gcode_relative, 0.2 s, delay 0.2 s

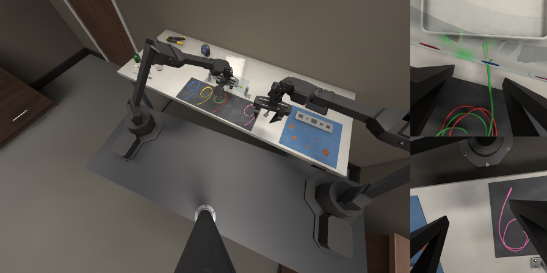R 286 -101 122, -5 -2 -100, -2 100 -2, 66. L 503 152 33, 37 -1 -93, -9 -100 -2, 53. Camera -151 23 682, 39 16 -91, 38 -92 0

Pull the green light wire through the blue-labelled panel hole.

T2 G91 G1 X-15.2 Y0.3 Z-2.6 A-0.1 B-0.3 C-0.4 S61.7
